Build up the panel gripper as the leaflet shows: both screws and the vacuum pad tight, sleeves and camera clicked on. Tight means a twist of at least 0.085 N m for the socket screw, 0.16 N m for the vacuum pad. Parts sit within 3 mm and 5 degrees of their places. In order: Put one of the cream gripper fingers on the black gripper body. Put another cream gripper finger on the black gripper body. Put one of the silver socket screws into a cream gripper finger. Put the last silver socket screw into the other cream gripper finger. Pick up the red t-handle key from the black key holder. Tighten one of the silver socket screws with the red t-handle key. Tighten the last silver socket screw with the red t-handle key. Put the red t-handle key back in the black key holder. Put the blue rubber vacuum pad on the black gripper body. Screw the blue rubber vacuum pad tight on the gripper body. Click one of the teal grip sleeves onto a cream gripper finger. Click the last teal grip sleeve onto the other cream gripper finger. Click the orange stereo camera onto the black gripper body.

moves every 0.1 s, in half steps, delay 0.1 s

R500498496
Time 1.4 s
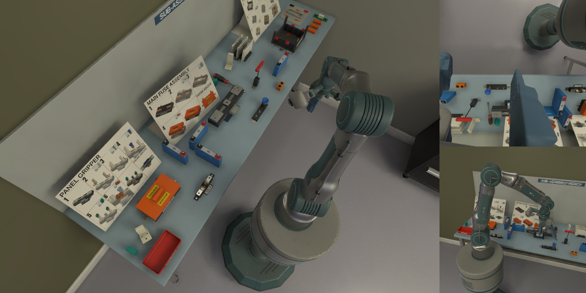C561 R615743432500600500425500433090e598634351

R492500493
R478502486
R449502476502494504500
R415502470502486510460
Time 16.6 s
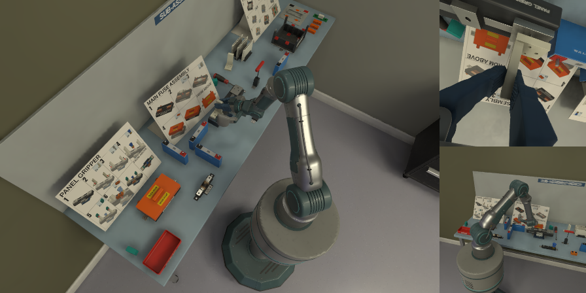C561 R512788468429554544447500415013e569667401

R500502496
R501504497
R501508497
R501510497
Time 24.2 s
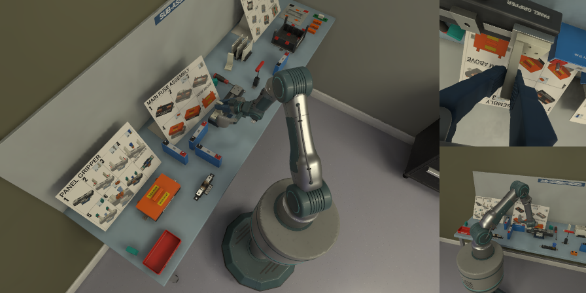C561 R512791469429554545447500415013e569669403

R499498498500500500500
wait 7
R501496497500500500519
hold
hold
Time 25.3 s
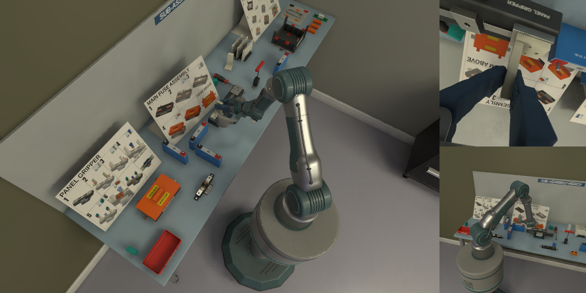C561 R512791469429554544447500415013e569669403

hold
R498498496
R497500495
R495504489
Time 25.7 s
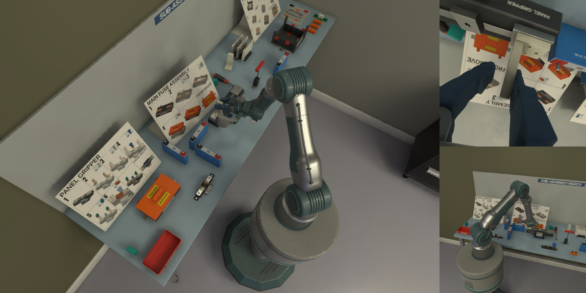C561 R512791469429554544447500415032e569669403

R497504488
hold
hold
R501496497
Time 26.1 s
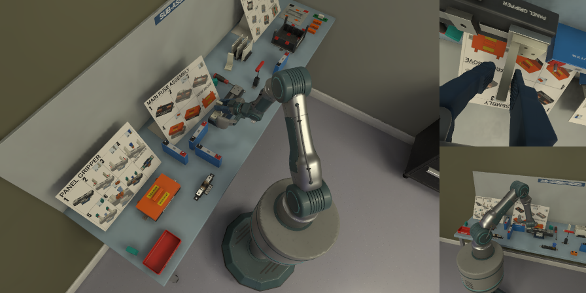C561 R511792468429554545447500415032e568669403

R507490492
R516482486
R525474482
R528466480502502499500
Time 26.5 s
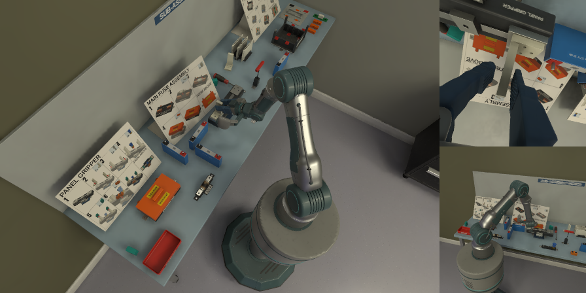C561 R513790466429554544447500415032e569668402

R523456469501506497500
R508448461503512496500
R473446453505524496500
R441452450506532495526
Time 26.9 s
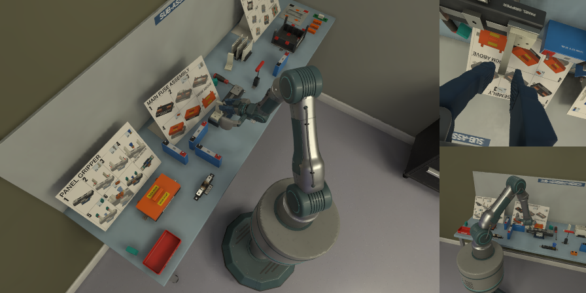C561 R517781460433555550442502419032e572659394

R418460448507536492500
R412466453506536493500
R411470456500534496500
R411472458497534499500
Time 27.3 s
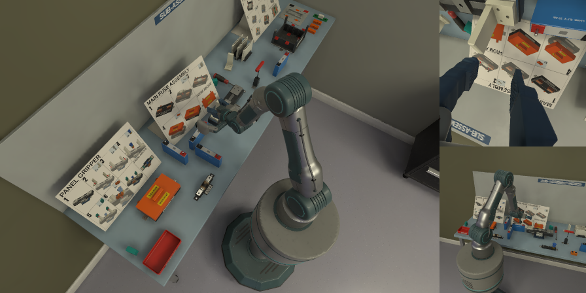C561 R500773451450555567423508436058e558652378

R413474457491536504500
R416474458488536508500
R427476462487528510500
R443480467487520510500
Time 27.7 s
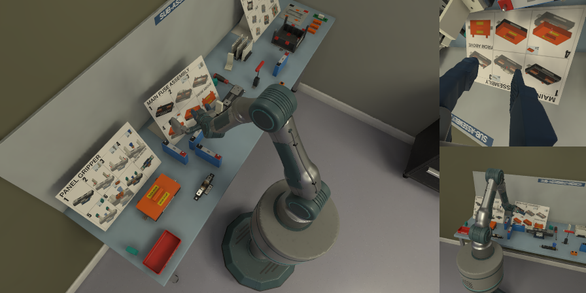C561 R482769443466559574410503457058e546651365

R464482480493512508500
R481486487497504504500
R492492493
hold
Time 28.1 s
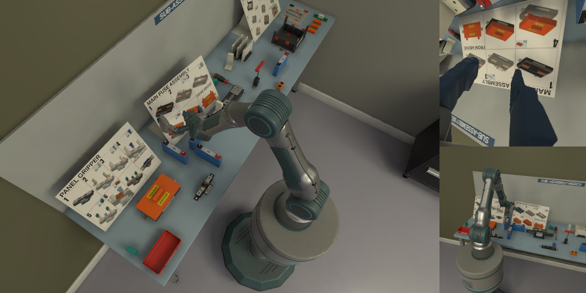C561 R475766439470561573407498463058e542651360

hold
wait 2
R504498500
R507498501
hold
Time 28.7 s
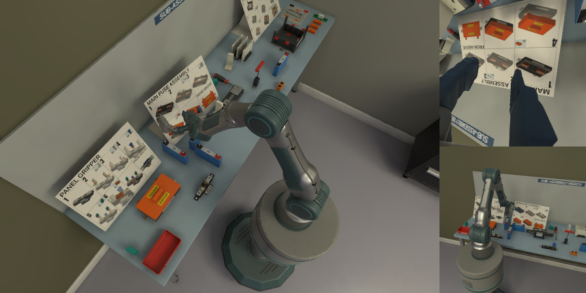C561 R475766439469561573407498463058e542651360

R505496502
hold
hold
hold
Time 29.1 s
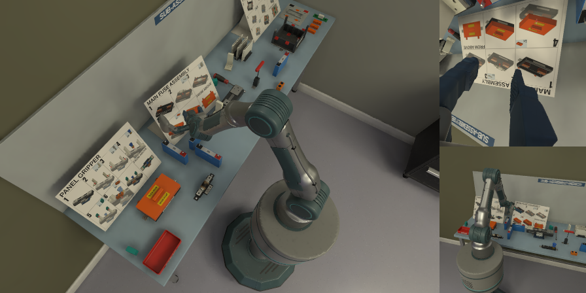C561 R475766440469561573407498463058e543651360

B501498500
B502493500
B504486500
B505479500
B507473500
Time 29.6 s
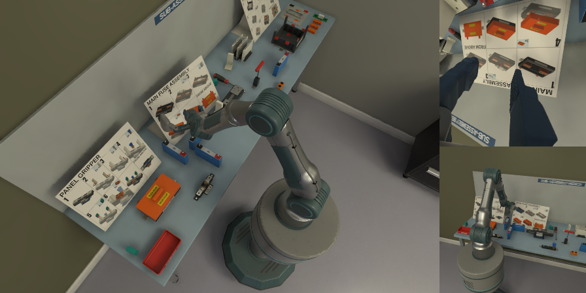C561 R476766442469561573407498463058e544651362

B509466500
B511460500
B512455500
B513450500
